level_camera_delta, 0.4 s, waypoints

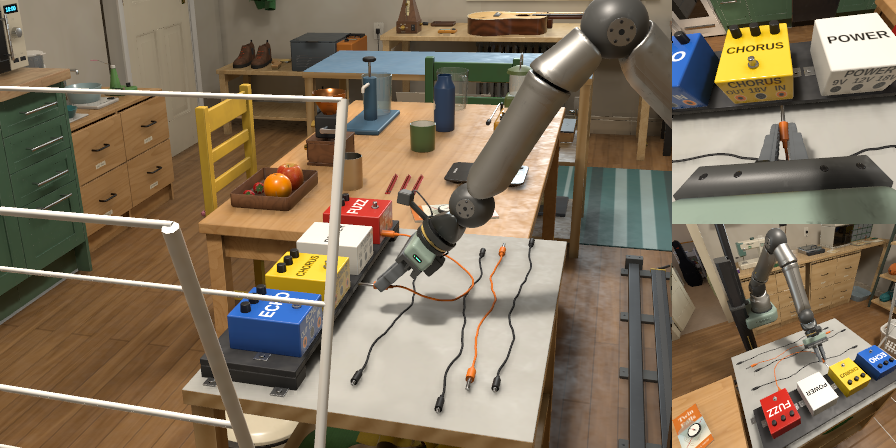R 62 649 1384, -67 71 21, 31 1 95, 12. Base. Camera 712, -1 36 93, 100 4 0

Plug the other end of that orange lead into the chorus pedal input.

R493500502500501500488
